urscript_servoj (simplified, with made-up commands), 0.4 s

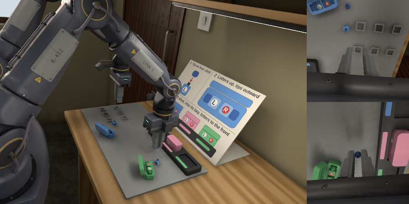R joints -37 52 -43 90 17 51 81, 517 -137 58, 0 0 -100, 100 9 0, 11. L joints -11 34 4 97 -26 57 31, 472 130 115, 0 0 -100, 0 100 0, 19. Torso joints 440. Base. Camera 131 -673 531, 49 76 -43, 87 -48 13
right: servoj([-0.6501, 0.9149, -0.7509, 1.5641, 0.2902, 0.8818, 1.4132])
right: rq_move(228)
left: servoj([-0.1990, 0.5882, 0.0705, 1.6974, -0.4561, 0.9991, 0.5348])
left: rq_move(211)
set_torso([0.440])
set_base([0.000, 0.000, 0.0000])

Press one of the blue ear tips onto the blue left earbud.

right: servoj([-0.5946, 0.8414, -0.7721, 1.6399, 0.2614, 0.8494, 1.3269])
right: rq_move(234)
left: servoj([-0.1992, 0.5891, 0.0703, 1.6960, -0.4561, 1.0002, 0.5346])
set_base([0.000, 0.000, -0.0002])
